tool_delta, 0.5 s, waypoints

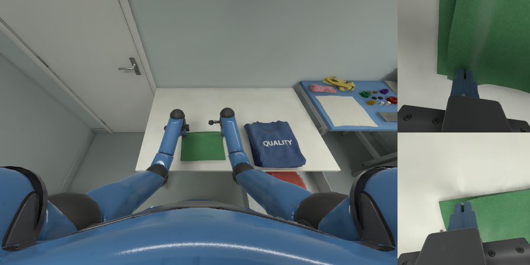R 169 773 481, 7 100 5, 3 5 -100, 4. L -98 772 471, 7 100 5, 3 5 -100, 2. Base. Head 0 57. Camera 1632, 0 84 54, 100 0 0

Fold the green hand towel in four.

R500496508499500500496 L499496508499499499498 B500500500 E501500
